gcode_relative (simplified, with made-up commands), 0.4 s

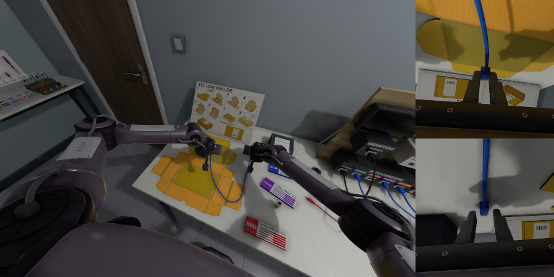R 689 2 28, 66 6 -75, -8 100 0, 26. L 582 207 77, 63 9 -77, -15 99 0, 14. Base. Head 24 46. Camera 131 35 658, 63 28 -72, 41 -91 0

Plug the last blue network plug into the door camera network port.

T1 G91 G1 X1.5 Y-0.5 Z-10.5 A0.0 B0.0 C0.0 S0.1
T2 G91 G1 X0.0 Y0.0 Z0.0 A0.0 B0.0 C0.0 S0.0
